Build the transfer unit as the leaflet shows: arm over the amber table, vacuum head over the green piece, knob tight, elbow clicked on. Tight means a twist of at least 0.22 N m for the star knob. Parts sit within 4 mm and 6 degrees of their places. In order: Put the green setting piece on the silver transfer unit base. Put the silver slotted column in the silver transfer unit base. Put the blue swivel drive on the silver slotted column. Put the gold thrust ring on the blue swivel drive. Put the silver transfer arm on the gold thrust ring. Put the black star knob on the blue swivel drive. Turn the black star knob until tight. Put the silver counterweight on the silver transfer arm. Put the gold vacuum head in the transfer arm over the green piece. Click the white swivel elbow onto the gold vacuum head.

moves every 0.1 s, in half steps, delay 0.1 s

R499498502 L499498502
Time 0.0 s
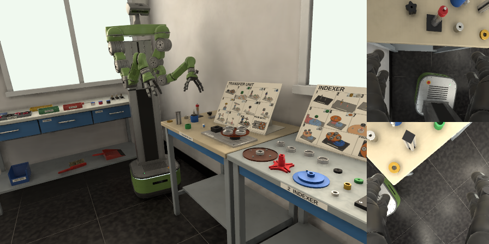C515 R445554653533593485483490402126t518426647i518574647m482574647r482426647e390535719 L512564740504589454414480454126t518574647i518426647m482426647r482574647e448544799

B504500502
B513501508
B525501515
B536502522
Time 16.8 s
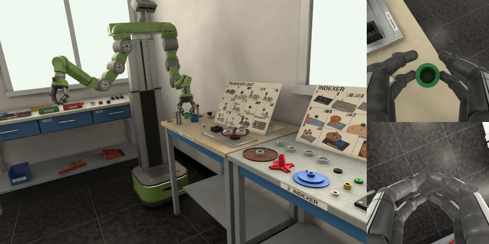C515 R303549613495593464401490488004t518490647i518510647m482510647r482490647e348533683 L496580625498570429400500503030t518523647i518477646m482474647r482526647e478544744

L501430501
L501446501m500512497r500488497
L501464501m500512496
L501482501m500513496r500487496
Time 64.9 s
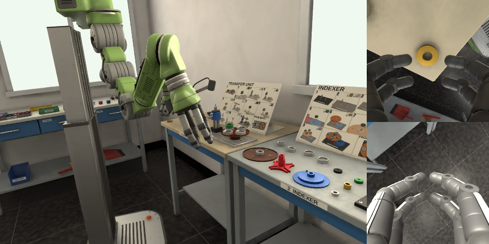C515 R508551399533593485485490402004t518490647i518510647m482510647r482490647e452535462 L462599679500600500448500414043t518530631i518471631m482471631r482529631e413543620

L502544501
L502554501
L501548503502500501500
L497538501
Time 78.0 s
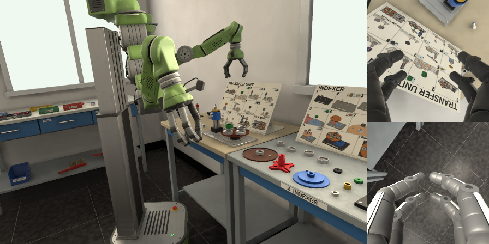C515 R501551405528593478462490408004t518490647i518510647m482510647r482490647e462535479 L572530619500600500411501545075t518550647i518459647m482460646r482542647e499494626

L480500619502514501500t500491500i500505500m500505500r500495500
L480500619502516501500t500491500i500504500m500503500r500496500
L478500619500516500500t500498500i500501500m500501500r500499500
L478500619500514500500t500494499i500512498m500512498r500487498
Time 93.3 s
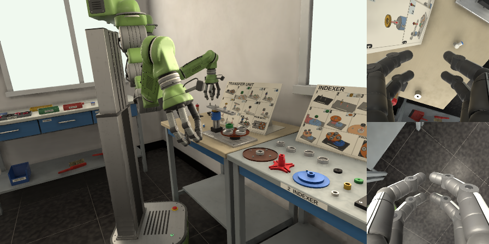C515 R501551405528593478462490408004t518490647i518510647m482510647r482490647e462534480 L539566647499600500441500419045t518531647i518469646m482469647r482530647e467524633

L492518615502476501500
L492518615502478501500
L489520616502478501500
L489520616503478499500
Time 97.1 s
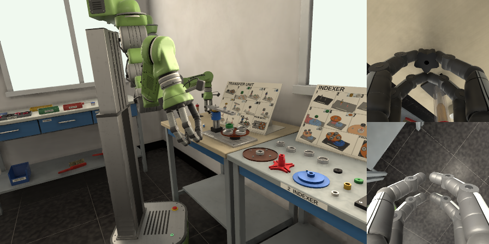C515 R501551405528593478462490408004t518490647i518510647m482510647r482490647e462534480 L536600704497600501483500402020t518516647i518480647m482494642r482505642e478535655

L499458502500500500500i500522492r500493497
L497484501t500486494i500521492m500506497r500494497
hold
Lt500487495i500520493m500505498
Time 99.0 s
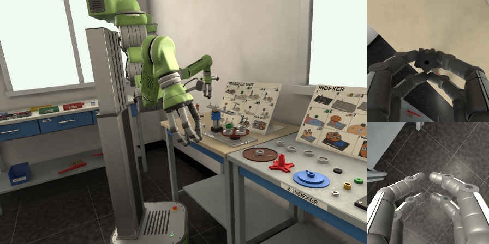C515 R501551405528593478462490408004t518490647i518510647m482510647r482490647e461534480 L536572704497600501483500402020t518516647i518480647m482494643r482506643e479524656

B500499501
B496492509
B489480523
B482465540
B478454552
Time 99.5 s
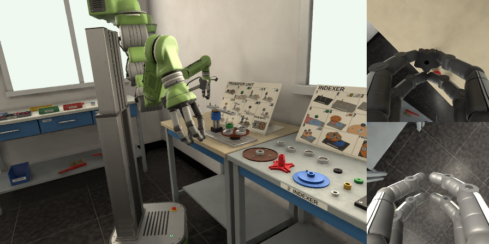C515 R504550405529593478464489407004t518490647i518510647m482510647r482490647e462534478 L532573704496600500485500401020t518516647i518480647m482494643r482506643e475524654

B475447558
B475448558
B477454552
B483465540
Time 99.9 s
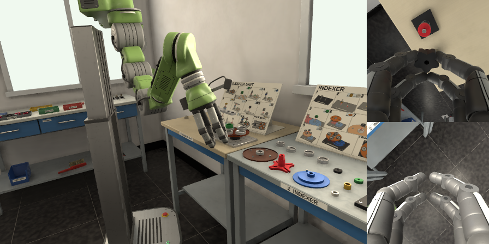C515 R520551397532593484479490403004t518490647i518510647m482510647r482490647e468533464 L500571697497600500501500400020t518516647i518480647m482494643r482506643e454524641

B490479524
L503508514
hold
hold
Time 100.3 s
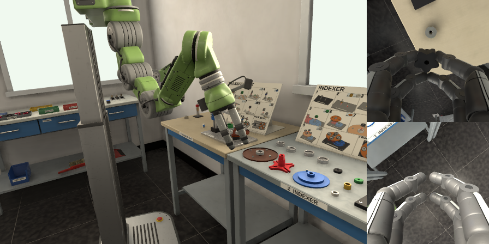C515 R530551396533593486487490401004t518490647i518510647m482510647r482490647e472534459 L486571693497600500509500400020t518516647i518480647m482494643r482506643e444524634

hold
hold
hold
hold
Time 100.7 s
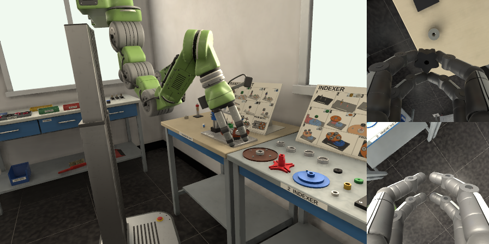C515 R530550397533593486487490401004t518490647i518510647m482510647r482490647e472534459 L487572695497600500509500400020t518516647i518480647m482494643r482506643e444524633

hold
hold
hold
L510494476
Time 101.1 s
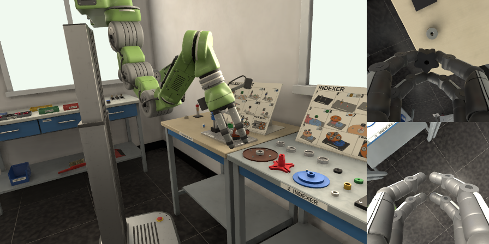C515 R530551396533593486487490401004t518490647i518510647m482510647r482490647e472534459 L487572694497600500509500400020t518516647i518480647m482494643r482506643e444524633

L523486444
L536480416500498500500
L545478406500496500500
L549478399500494500500
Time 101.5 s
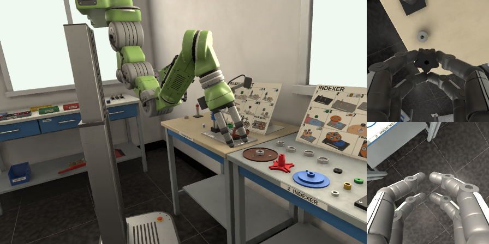C515 R529551396533593486487490401004t518490647i518510647m482510647r482490647e472534459 L491570684497600500509501400020t518516647i518480647m482493643r482506643e444523627

L548480400
L548480400497496501500e505486463
L548478400496496500500e509486468
L548478400497494501500
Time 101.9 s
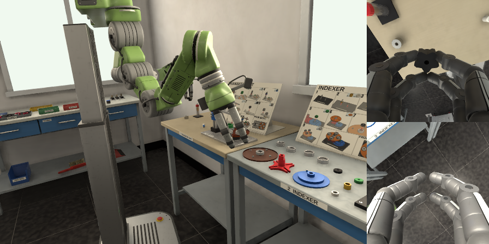C515 R530551396533593486487490401004t518490647i518510647m482510647r482490647e472534459 L501565663497600501512501401020t518516647i518480647m482493643r482506643e444521618

L548478400e515484472
L549478399498496499500e517488473
L549476399498496499500
L548478400497494501500e527484477
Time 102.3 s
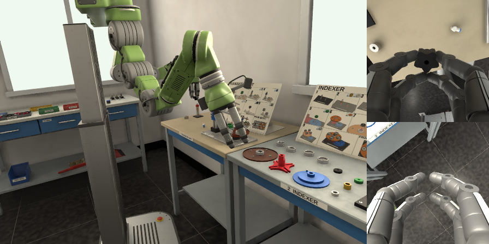C515 R530551396533593486487490401004t518490647i518510647m482510647r482490647e472533459 L511561643496600501515501401020t518516647i518480647m482493643r482506643e446518611

L548478400497494501500e531488477
L548478400498496499500
L548476400498496499500
L548478400498496499500
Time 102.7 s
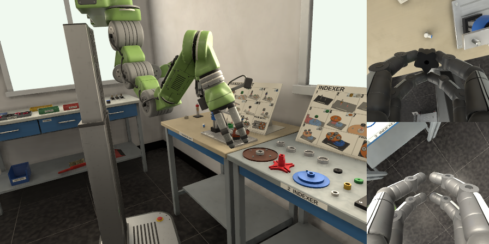C515 R530551396533593486487490401004t518490647i518510647m482510647r482490647e472533459 L521557621496600500519501402020t518516647i518480647m482493643r482506643e451514606

L548480400498496499500
L546490404498496499500
L541502412497496498500
L529518438497496498500i500520492m500505498r500495498
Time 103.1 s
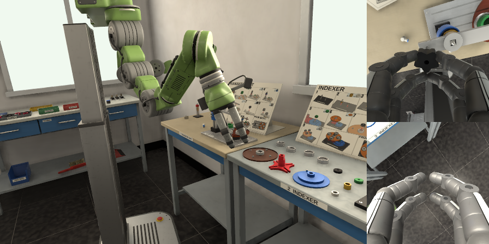C515 R530551396533593486487490401004t518490647i518510647m482510647r482490647e472533459 L533553598495600500522501403020t518516647i518480647m482494643r482506643e461508598

L514530466
L504522490
hold
hold
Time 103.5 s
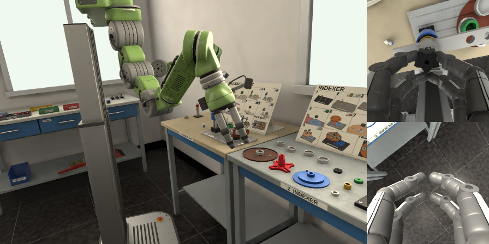C515 R530551396533593486487490401004t518490647i518510647m482510647r482490647e472533459 L536558591496600499524500403020t518516647i518480647m482494643r482506643e462510597

L496500502
hold
hold
L497502501502500501500
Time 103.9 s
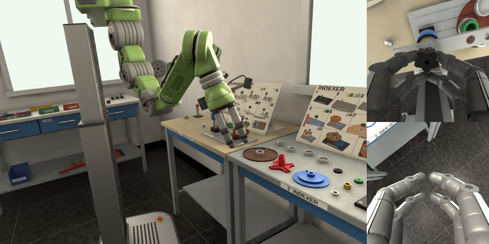C515 R530551396533593486487490401004t518490647i518510647m482510647r482490647e472533459 L536558591496600498524499403020t518516647i518480647m482494643r482506643e462510597

L498506499502500504500
L498508496501500506500
L498506496500500504500
Re501502498 L497510498e506490499
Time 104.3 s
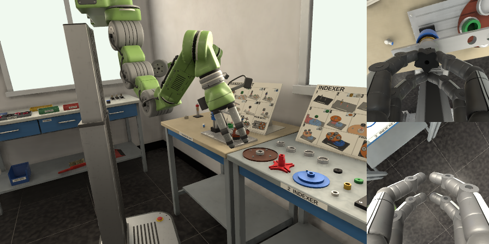C515 R530551396533593486487490401004t518490647i518510647m482510647r482490647e472533459 L536559591494600500524501403020t518516647i518480647m482494643r482506643e464510596

L497512501
L496514502
L496514502
Re501502498 Le503496499
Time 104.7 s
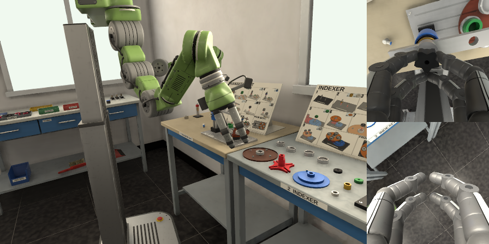C515 R530551396533593486487490401004t518490647i518510647m482510647r482490647e472533459 L536562591493600499524501403020t518516647i518480647m482494643r482506643e463510596

L499502502
Lt500486494m500506497r500494497
hold
L496502502500508500500
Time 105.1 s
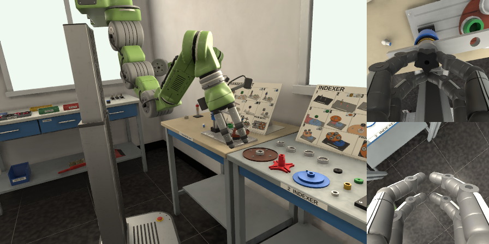C515 R530551396533593486487490401004t518490647i518510647m482510647r482490647e472534459 L536563591493600499524501403020t518516647i518480647m482494643r482506643e463509596

L497500505500546500500i500521492
L495500508500586500500
L496500510500610500500i500522492m500507497r500493497
Re500500500 L498502511500614500500e504532498
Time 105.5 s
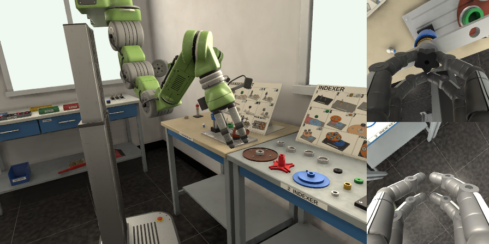C515 R530551396533593486487490401004t518490647i518510647m482510647r482490647e472534459 L536563591493600502494501400020t518516647i518480647m482494642r482506643e463510596

Re500498500 L501500510502614501500e504536498
Re500496500 L503500511502614501500e504536498
L504500509500616500500
L505502508500616500500
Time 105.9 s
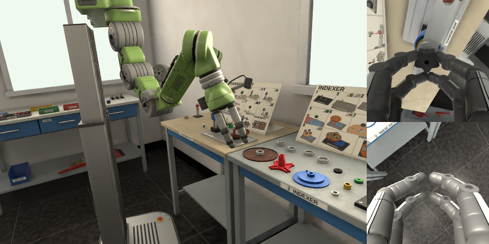C515 R530551396533593486487490401004t518490647i518510647m482510647r482490647e472533459 L536563593496600507424502435020t518516647i518480647m482494642r482506643e463517596

L506502506500614500500
L507500504500614500500
L508500503500614500500
L508500498500614500500
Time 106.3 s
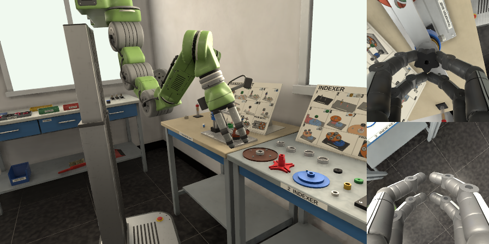C515 R529551396533593486487490401004t518490647i518510647m482510647r482490647e472533459 L538563594502600507401502511020t518516647i518480647m482494642r482506643e463523596

L507500497502614501500
L505500496500616500500
L504502493500616500500
L504500493501614498500e505508503
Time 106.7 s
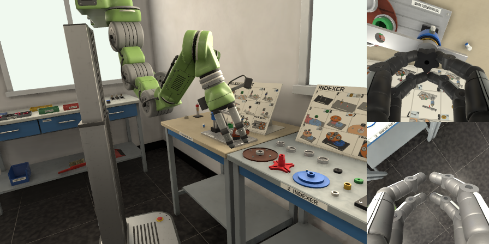C515 R530551396533593486487490401004t518490647i518510647m482510647r482490647e472533459 L540563593506600503440501580020t518516647i518480647m482494642r482506643e464527596

L501500494501614498500e503500502
L498502492500614500500
Re500502500 L496502491500614500500e503494502
L495500492500614500500e505492503
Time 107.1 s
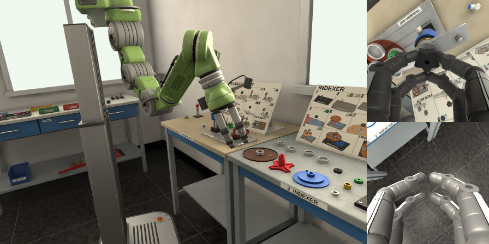C515 R530551396533593486487490401004t518490647i518510647m482510647r482490647e472533459 L541563592507600498517501599020t518516647i518480647m482494642r482506643e464528597

Re501502498 L493500493500616500500e503486502
Re501504498 L492500495498616499500e503482502
Re501504498 L490500496498614499500e502478501
Re501504498 L488500497500614500500e503480499
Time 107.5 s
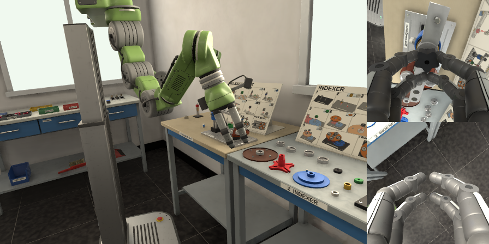C515 R530551396533593486487490401004t518490647i518510647m482510647r482490647e472534459 L540563590502600493588501547020t518516647i518480647m482494642r482506643e465524597

Re501504498 L488500497500614500500e504478498
L488500500500616500500e504480498
L489500503500616500500e507492500
L488500504498608499500e507504497
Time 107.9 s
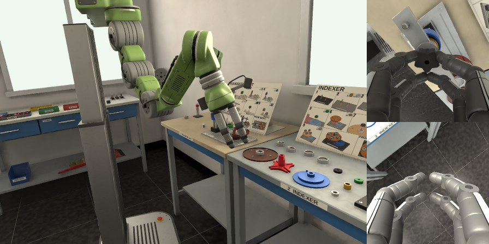C515 R530551396533593486487490401004t518490647i518510647m482510647r482490647e472534459 L538563589497600493597501478020t518516647i518480647m482494642r482506643e465520597

L491500504498570499500
L496500502
L499500502500504500500
hold
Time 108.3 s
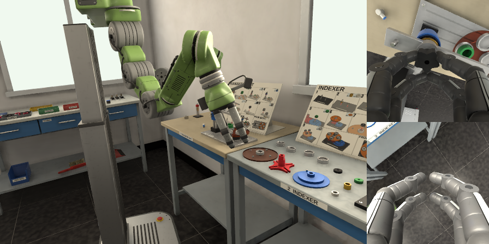C515 R530551396533593486487490401004t518490647i518510647m482510647r482490647e473534458 L537563589494600495574501433020t518516647i518480647m482494642r482506643e466521597

Lt500489496i500517494m500505498r500495498
Lt500496499i500506498m500502499r500498499
Lt500501500i500499500m500499500r500501500
Lt500501500i500499500m500499500r500501500
Lt500502500i500499500m500498500r500502500
Lt500502500i500498500m500498500r500502500
L496500502t500506500i500495500m500492501r500508501
Lt500510500i500490500m500484503r500517503
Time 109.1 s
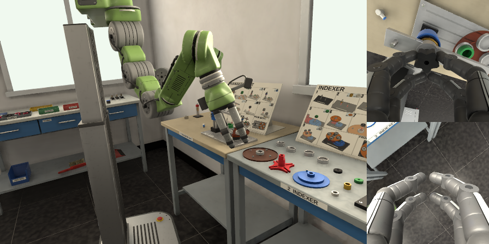C515 R530551396533593486487490401004t518490647i518510647m482510647r482490647e473534458 L537563589494600495574501433026t518519647i518477647m482491643r482509643e466521597

Lt500511500i500490500m500481503r500520503
L497498501i500494499m500485502
Li500499499m500491501r500509501
Li500501500
